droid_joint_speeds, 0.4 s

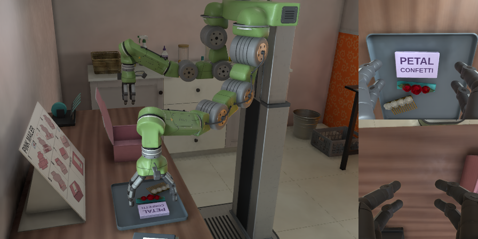R joints 4 -16 93 41 68 -157 -27, 503 -229 951, 3 0 -100, 0 100 0, 55, tips 18 -36 146, 18 35 147, -18 36 146, -18 -35 147. L joints 35 21 42 44 51 -137 -164, 517 498 859, 0 0 -100, 100 -2 0, 118, tips 18 67 147, 18 -67 147, -18 -66 147, -18 67 147. Torso joints 670. Base. Camera 678 1402 1475, -24 -90 -36, -97 25 2

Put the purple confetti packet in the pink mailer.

[0.00, 0.00, 0.00, 0.00, 0.00, 0.00, 0.00, 0.56, 0.000, 0.000, 0.000, 0.000, 0.000, 0.000, 0.000, 0.000, 0.000, 0.000, 0.000, 0.000, 0.02, 0.00, -0.20, 0.06, -0.15, 0.25, -0.18, 0.06, 0.000, 0.000, 0.000, 0.000, 0.000, 0.000, 0.000, 0.000, 0.000, 0.000, 0.000, 0.000, 0.000, 0.000, 0.000, 0.000]
